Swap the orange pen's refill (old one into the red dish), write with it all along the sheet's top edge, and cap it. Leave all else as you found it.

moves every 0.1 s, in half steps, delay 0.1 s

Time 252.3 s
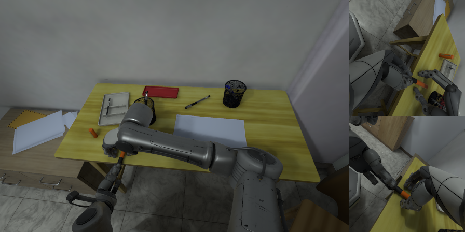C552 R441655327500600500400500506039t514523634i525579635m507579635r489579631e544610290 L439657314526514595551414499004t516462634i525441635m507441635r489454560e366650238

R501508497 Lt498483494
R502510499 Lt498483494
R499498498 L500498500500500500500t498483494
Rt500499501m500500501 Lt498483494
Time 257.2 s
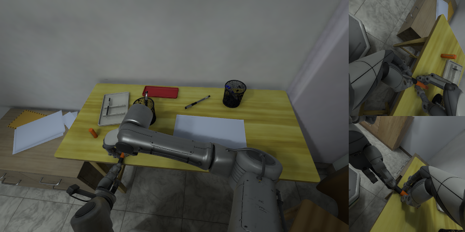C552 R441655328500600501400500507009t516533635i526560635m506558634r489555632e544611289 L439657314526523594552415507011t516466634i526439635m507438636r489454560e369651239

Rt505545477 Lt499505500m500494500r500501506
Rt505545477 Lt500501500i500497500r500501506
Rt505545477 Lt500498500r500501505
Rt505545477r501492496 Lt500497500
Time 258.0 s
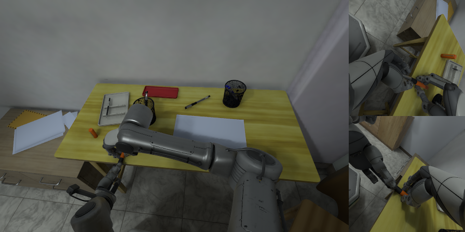C552 R441655328500600501400500506009t516533635i526560635m506558634r488555631e544611289 L439657314526523594553415507024t515469634i526429635m507429635r489457571e369651239

Rt504545478 L501500497513500513500
Rt504545477 L501502497518502517500
Rt504545477 L499504498523502521500
Rt504545477 L500502500527502523500
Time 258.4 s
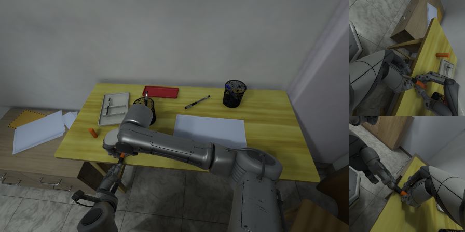C552 R441655328500600501400500506009t516533635i526560635m506558634r488555631e544611289 L439657314524516596561421497024t515469634i526429635m507429635r489457571e369651241

Rt504545477 L502502499526502522500
Rt504545478 L501502497522502519500
Rt504545478 L499502498514500515500
Rt504545478 L498500501508500509500
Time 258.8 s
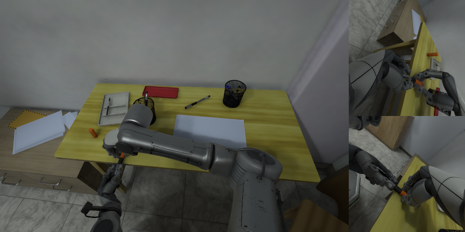C552 R441655328500600501400500506009t516533635i526560635m506558634r488555631e544611289 L439657314524503597573433484024t515469634i526429635m507429635r489457571e368650244

Rt504545477 L500500500
Rt504545478i494476488
Rt504545478
Rt504545478
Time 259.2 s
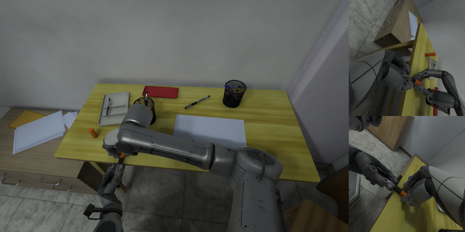C552 R441655328500600501400500506009t516533635i526560635m506558634r488555631e544611289 L439657314524501597574436482024t515469634i526429635m507429635r489457571e368650245

Rt504545477
Rt504545477
Rt504545477 L499498498500498500500t500498500i500502500m500503500
Rt504545477i494475487 L503498498503492501500t501495500i500505500m500505500e524506478
Rt504545477 L506498498503486501500m500506500e540510462
Rt503545478 L505498497502490499500t501496500i500505500m500506500
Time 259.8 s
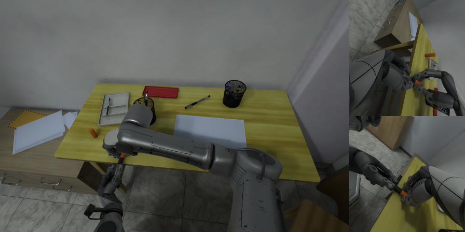C552 R441655328500600501400500506009t516533635i526560635m506558634r489555631e544611289 L439657314522500598575436484019t516467634i526431635m507432636r489457571e370651243

Rt503545478 Lt501496500i500505500m500506500
Rt503544478 Lt501496500i500505500m500506500
Rt503545478 Lt501496500i500505500m500501499
Rt503545478 Lt500501500i500505500
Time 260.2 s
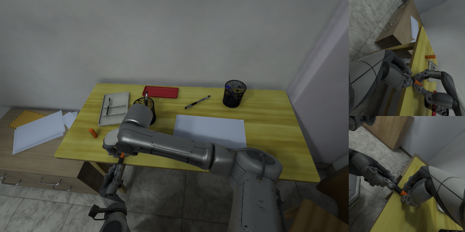C552 R441655328500600501400500506009t516534635i524560635m506558634r488555631e544611289 L439657314517500599575436487008t516463634i526438636m507438636r489457571e373652240

Rt503545478 Lt501494498i499503499m499505498
Rt503544478 Lt502485495i498506497m499510497r500500497
Rt503544478 Lt502480493i498508496m499511496
Rt502544478 Lt502481493r500500497
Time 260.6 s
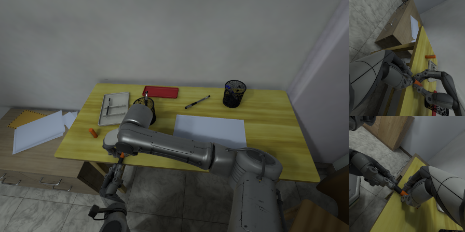C552 R441655328500600501400500506009t516534635i524560635m506558634r488555631e544611289 L439657314517500599575436487006t517461634i526440636m507439636r489457571e373652240

Rt502544478 Lt502482494m499511495r500500497
Rt502544478 Lt501482494i498508497r500500497
Rt502544478i496475488 Lt501482494r500500497
Rt502544478 Lt501482494m500510495r500499497
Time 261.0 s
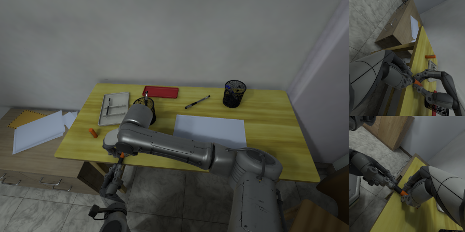C552 R441655328500600501400500506009t516534634i524560635m506558634r488555631e544611289 L440657314517500599575436487004t517460634i526440635m506440636r489457566e373652240

Rt502544478 Lt501482493i498509497r500499497
Rt502544478 L500500500501500497500t501482493r500499497
Rt502544478 L500498500498500489500t501482493
Rt502544478 L499498498496500479500t501482493r500499498
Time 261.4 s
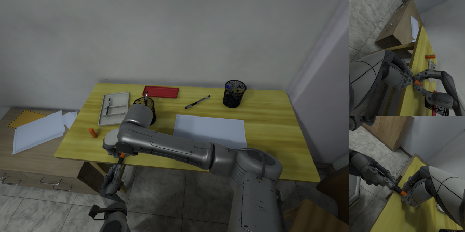C552 R441655328500600501400500506009t516533635i525560635m506558634r489555631e544611289 L440657314517500599575435487004t517460634i526440635m506440636r489456562e373652240

Rt501544478 L497498499496500467500t501483494
Rt501544478i495475487 L497498499494500461500t501483494r500498499
Rt501544478 L500498500494500466500t501482494
Rt501544478 L500500500495500474500t501482494i498507497
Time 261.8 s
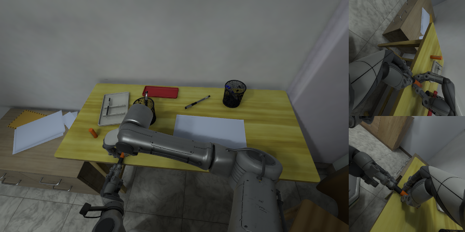C552 R441655328500600501400500506009t516534634i525560635m506558634r489555631e544611289 L439657314517500599559420490005t517461634i526441635m506439636r489454560e371651237

Rt501544478 L500500500499502487500t501482493
Rt501544478 Lt501482493
Rt501544478 Lt501479492i498507497m499513494
Rt501544478 L502500499500500500500t501476491i498508497m499514493
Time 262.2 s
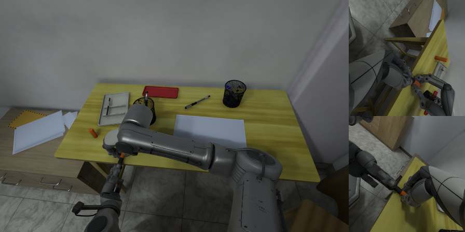C552 R441655328500600501400500506009t516533635i525560635m506558634r488555631e544611289 L439657314517500598549413491004t517461634i526442635m507439636r489453560e369651235

Rt501544478 L502500499500500496500t501474489i498509496m499515492
Rt501544478 L499500498497500485500t501474489
Rt501544478 L499500498495500470500t501475490i497510496
Rt500544478m500488493 L499502498492500450500t501475490
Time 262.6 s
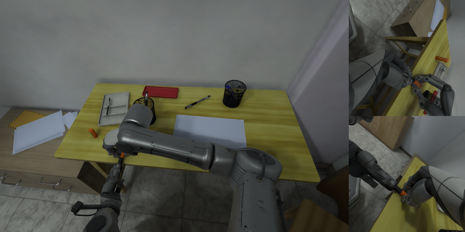C552 R441655328500600501400500506009t516533634i525560635m506558634r488555631e544611289 L439657314517500599545411492002t517460634i526442635m505440636r489453560e369651235

Rt500544478 L499502498489500435500t501475490
Rt500544478 L499502498489500431500t501475489i498509496
Rt500544478m498489494 L499502498488502434500t500475489
Rt500544478m497489494 L502500499491502446500t500475489m501515492
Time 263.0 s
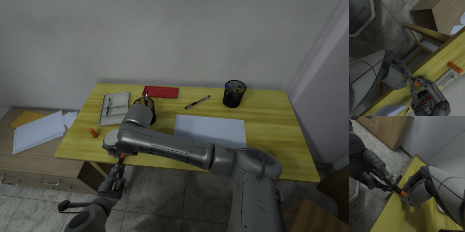C552 R441655328500600501400500506009t516533634i525559635m509558634r488555631e544611289 L439657314517500599504400499003t517460634i525443634m504440636r489453560e362649229

Rt500544479i496476488 L502500499494500461500t500475489i498507497
Rt500544479 L499502498497500481500t500475489
Rt500544479m499488494 L499500498t499479491i498506497m501513493
Rt500544479 Lt499476490i498508497m500514493
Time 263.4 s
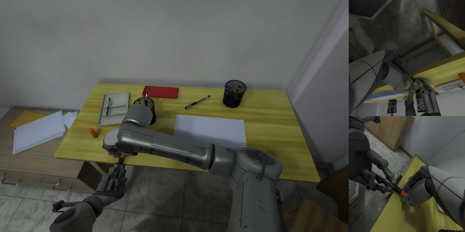C552 R441655328500600501400500506009t516533634i524559635m506558634r488555631e544611289 L439657314517500599475403504003t517460634i525442634m505440636r489453560e355647226

Rt500544479 Lt499475489i498509496m500515492
Rt500544479 Lt499476490m500514493
Rt499544479m500488493 Lt498478491i499508497m500513493
Rt499544479 L499500498500500496500t498479492i499507498m499513494
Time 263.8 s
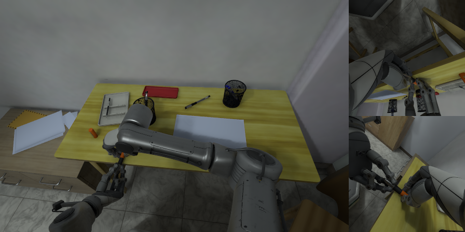C552 R441655328500600501400500506009t516533634i523559635m506558634r488555631e544611289 L439657314517500598475403504004t517460634i525442634m507439636r489453560e355647226

Rt499544479 L499502498497500476500t498480492m499512494
Rt499544479 L500502500493500452500t498480492i498505497m500513493
Rt499544479 L502502499487500425500t497481493i498505498e465478449
Rt499544479 L502502499483500404500t497481493i498504498
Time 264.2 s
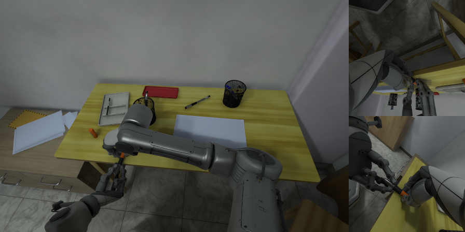C552 R441655328500600501400500506009t516533634i523559635m506558634r488555631e544611289 L439657314517500598458410507003t517461634i526443634m506439636r489453560e351645224

Rt499544479 L501500497482500395500t497480493m499512494
Rt498544479 L501500497482500395500t497480492
Rt498544478i497477488 L501500497482500395500t497480493i499503499
Rt498544478 L501500497484500394500t497480493
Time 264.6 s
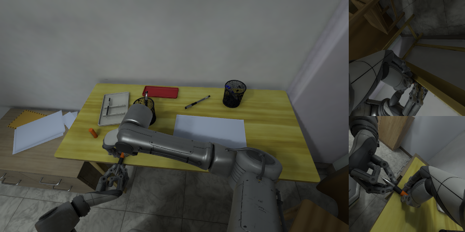C552 R441655328500600501400500506009t516533635i523559635m506558634r488555631e544611289 L440658314517501599409463516004t517461634i525443634m508439636r489453560e351641206

Rt498544478 L499500498484500394500t497480493e560508471
Rt498544479 L500500500483500392500t497481493
Rt498544479 L500500500481498393500t497481493m498514493
Rt498544479 L500498500482498395500t497482493
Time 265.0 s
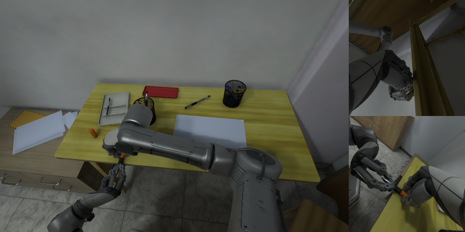C552 R441655328500600501400500506009t516533634i525559635m506558634r488555631e544611289 L440658314518500598410540517004t517461634i525442635m508438636r489453560e363642198

Rt498544479 L500498500482498395500t497482493
Rt498544479 L502498499482498395500t497482493e561516518
Rt498544479 L502498499481498396500t496482493e550516525
Rt497544479 L502498499482500398500t496482493e533516533
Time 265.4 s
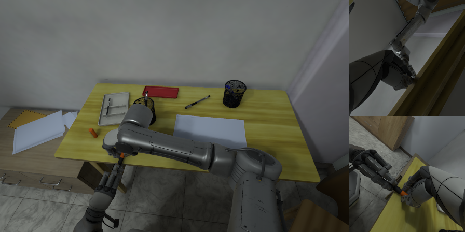C552 R441655328500600501400500506009t516533634i525559635m506558634r488555631e544611289 L440657314518499598466594507004t517461634i525442635m507438636r489453560e376646201

Rt497544479 L502498499482500398500t496482493e537512528
Rt497544479 L500498500481498396500t496482493e535510525
Rt497544479 L500498500481498396500t496482493
Rt497544479 L500498500481500396500t496482493e544500498
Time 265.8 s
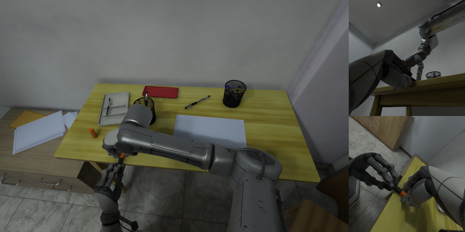C552 R441655328500600501400500506009t516533634i525560635m506558634r489555631e544611289 L440657314518499598542591494004t517460634i525441635m507438636r489453560e383649208

Rt497544479 L501498497481500396500t496483493e527500502
Rt497544479i495476488 L500500500479500401500t495483493
Rt497544479 L500500500484500420500t495483493m499515492
Rt497544479 L501500497489500443500t495483494e506498494
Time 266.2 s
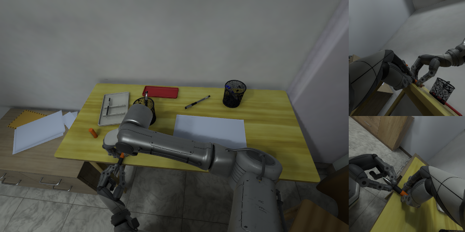C552 R441655328500600501400500506009t516533634i525560635m506558634r489554631e544611289 L440657314517499599592535484004t517460633i525441635m507438636r489453560e390649207

Rt497544479 L499500498493502471500t495483494
Rt497544479 Lt495484494
Rt497544479 Lt495483493
Rt497544479 Lt494483493
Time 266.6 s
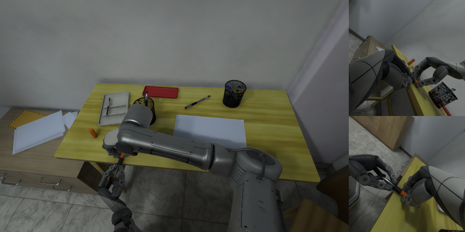C552 R441655328500600501400500506009t516533634i525559635m506558634r489554631e544611289 L440657314517499599598507483004t517460634i525441635m506438636r489453560e391648206

Rt496544479 L500502500499500498500t494483494
Rt496544479 L500502500496500483500t494483494
Rt496544479 L499500498493500464500t494483494e496500500
Rt496544479 L499500498491502442500t494484494i499506498e480504513
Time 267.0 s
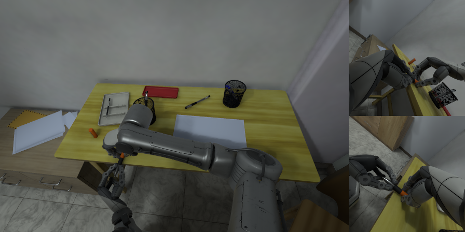C552 R441655328500600501400500506009t516533634i525560635m506558634r489554631e544611289 L440657314517500599599502483004t517460633i525441635m506439636r489453560e392648206

Rt496544479 L497500499487502425500t494483494e480502506
Rt496544479 L497500499485502417500t493483494e470504512
Rt496544479 L499502498484502420500t493483493i499504498e466504514
Rt496544479 L500502500488502437500t493482493e466504517
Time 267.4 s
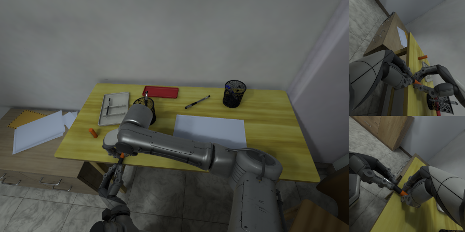C552 R441655327500600501400500506009t516533634i525559635m506558634r489554631e544611289 L439657314517499599586451485004t517461634i525442635m506439636r489453560e387649207

Rt496544479 L500500500492502455500t493482493e463506528
Rt496544479 L500500500497500476500t493482493
Rt496544479 Lt493482493
Rt496544479 Lt493482493
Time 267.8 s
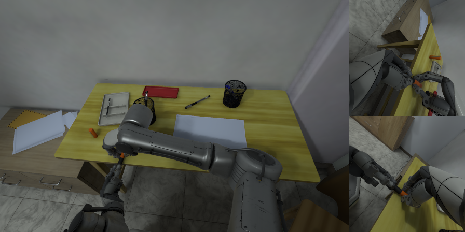C552 R441655328500600501400500506009t516533634i525559635m506558634r489555631e544611289 L439657314517500599563423489004t517461634i525442634m506439636r489453560e381650211

Rt496544479 Lt493482493
Rt496544479 Lt495487495i500502499m500510495
Rt496544479 Lt498496499i500501500m500503499
Rt496544479 Lt500501500i500499500m500499500
Rt496544479
Rt496544479 Li500499500m500499500
Rt496544479 Lt500501500i500499500m500499500
Rt496544479 Lt500503500i500496500m500496500
Rt496544479 Lt499507500i500491500m500491500r500502504
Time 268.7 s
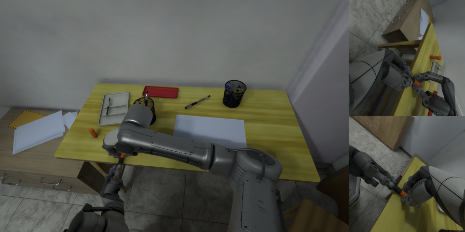C552 R441655327500600501400500506009t516533634i525559635m506558634r489555631e544611289 L439657314517500599563423489008t516463634i526440635m506438636r489453560e381650211

Rt496544479 Lt499508500i500489500m500491499r500501505
Rt496544479 Lt499504500i500493501m500495499r500501506
Rt496544479 Lr500501506
Rt496544479 Lr500501505
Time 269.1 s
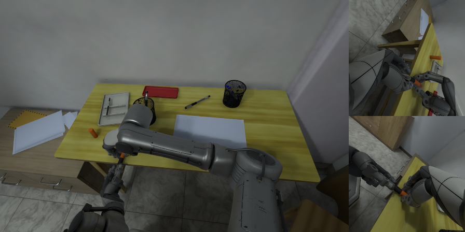C552 R441655327500600501400500506009t516533634i525559635m506558634r489555631e544611289 L439657314517500599563424489026t515471634i526429635m506428635r489455565e381650211

Rt496544479 Lm501500500r500501504
Rt496544479
Rt496544479
Rt496544479
Rt496544479 L499500498500500504500
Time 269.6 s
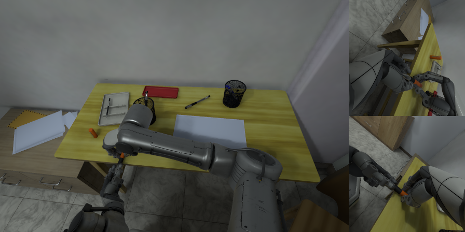C552 R441655327500600501400500506009t516533634i525559635m506558634r489555631e544611289 L439657314517500599563424489025t515470634i526429635m507429635r489456571e381650211

Rt496544479 L499500498503500524500e500502512
Rt496544479 L502500499509500547500
Rt496544479 L502500499513500575500
Rt496544479 L502500499517500596500
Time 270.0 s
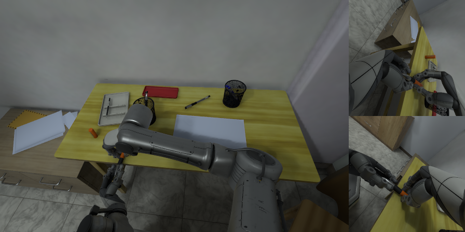C552 R441655327500600501400500506009t516533634i525559635m506558634r489555631e544611289 L440657314517500599580442486025t515470634i526429635m507429635r489456571e382650213

Rt496544479 L502498499519500604500e501508531
Rt496544479 L501498497520500606500
Rt496544479 L499500498519500607500
Rt496544479 L500502500518498605500e472502530
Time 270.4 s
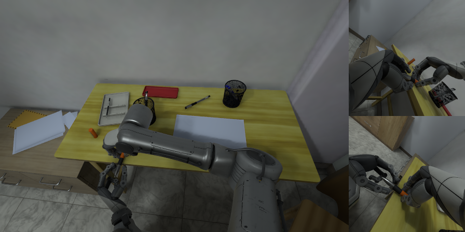C552 R441655328500600501400500506009t516533634i525559635m506558634r489555631e544611289 L440657314518500598597517483025t515470634i526429635m507429635r489456571e382651218

Rt496544479 L500502500519500604500
Rt496544479 L500502500519500604500
Rt496544479 L497502499520500606500e439492520
Rt496544479 L497502499520500606500
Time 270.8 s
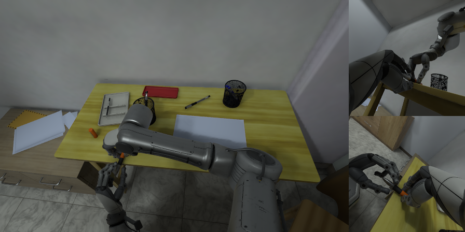C552 R441655327500600501400500506009t516533634i525559635m506558634r489555631e544611289 L440657314517500599556582490025t515470634i526429635m507429635r489456571e374651223

Rt496544479 L497502499518502605500e418482513
Rt496544479 L497502499518502605500
Rt496544479 L497500499518502605500
Rt496544479 L497500499518500605500e420468487
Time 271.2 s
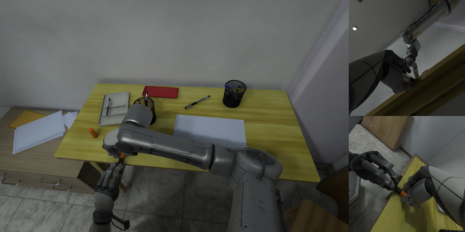C552 R441655328500600501400500506009t516533634i525559635m506558634r489555631e544611289 L440658314517500599481598503025t515470634i526429635m507429635r489456571e358648225

Rt496544479 L497500499519500607500
Rt496544479 L497500499519502607500
Rt496544479 L498498497518502605500
Rt496544479 L498496497518502605500
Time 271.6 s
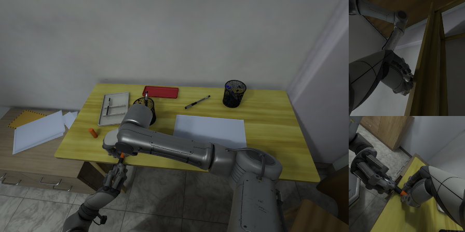C552 R441655328500600501400500506009t516533634i525559635m506558634r489555631e544611289 L440658314516499599417554514025t515470634i526429635m507429635r489456571e345641219

Rt496544479 L499496498516502606500
Rt496544478i495476487 L499498498516500606500
Rt496544478 L497500499517498603500
Rt496544479 L496500500517498603500
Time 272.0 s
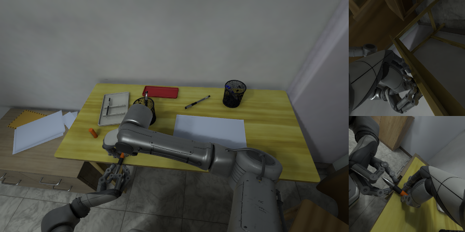C552 R441655327500600501400500506009t516533634i525559635m506558634r489554631e544611289 L440657314518498598404477517025t515470634i526429635m507429635r489456571e358640198

Rt496544479 L497500499516498606500e594510480
Rt496544479 L499498498516498606500e551516517
Rt496544479 L502498499518498605500e505526559
Rt496544479 L503496501519498604500e474536600
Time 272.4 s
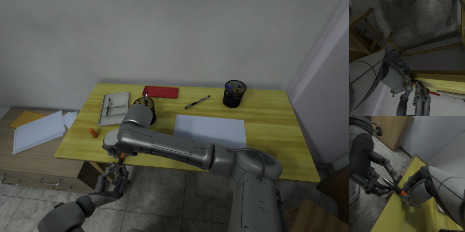C552 R441655327500600501400500506009t516533634i525559635m506558634r489554631e544611289 L439658314518500598450414509025t515470634i526429635m507429635r489456571e375643193

Rt496544479 L503496501519498604500e473536624
Rt496544479 L503496501519498604500e491530627
Rt496544479 L503498501519500604500e515524605
Rt496544479 L503498501519500604500
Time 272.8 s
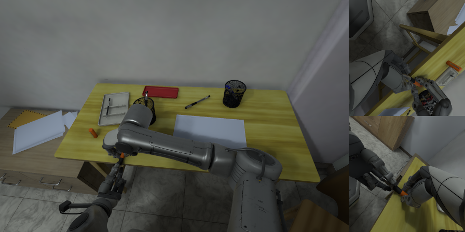C552 R441655328500600501400500506009t516533634i525559635m506558634r489554631e544611289 L439657314517500598525403495025t515470634i526429635m507429635r489456571e371649216

Rt496544479 L504500500518498605500
Rt496544479 L504500500517498601500
Rt496544479 L503502501514500581500
Rt496544479 L503502501511500557500e509502521
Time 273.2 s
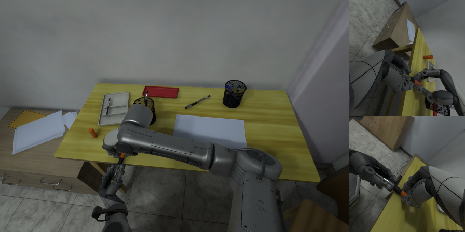C552 R441655328500600501400500506009t516533634i525559635m506558634r489554631e544611289 L439657314517500599584448486025t515470634i526429635m507429635r489456571e378652229

Rt496544479 L502500499505500530500
Rt496544479
Rt496544479 L500500500
Rt496544479 L500500500502500499500
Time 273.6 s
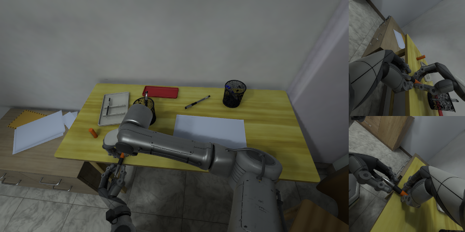C552 R441655328500600501400500506009t516533634i525559635m506558634r489554631e544611289 L440657314517500599593466484025t515470634i526429635m507429635r489456571e379652232

Rt496544479
Rt496544479 L499500498
Rt496544479 Lt500498500i500502500m500502500
Rt496544479 L499500498498498501500t501496500i500505500m500504500
Rt496544479 Lt501496500i500505500m500505500
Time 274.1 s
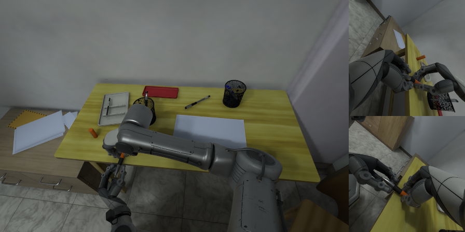C552 R441655328500600501400500506009t516533634i525559635m506558634r489554631e544611289 L440657314517499599593466484025t515470634i526429635m507429635r489456571e379652232

Rt496544479 L502500499500498500500t501496500i500505500m500505500
Rt496544479 Lt501497500i500505500m500505500
Rt496544479 Lt500497500i500505500m500505500
Rt496544479 Lt500497500i500506500m500505500
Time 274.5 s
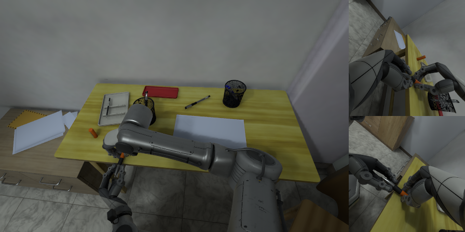C552 R441655328500600501400500506009t516533634i525559635m506558634r489554631e544611289 L440657314515500599593466485013t516465634i526436636m507435635r489456571e380653232

Rt496544479 Lt501497500i500506500m500505500
Rt496544479 L499498498t501496500i500501499m499500500
Rt496544479 Lt500496499i499503499m499502499
Rt496544479 L500498500500500496500t501489496i498506497m499505497r500500497
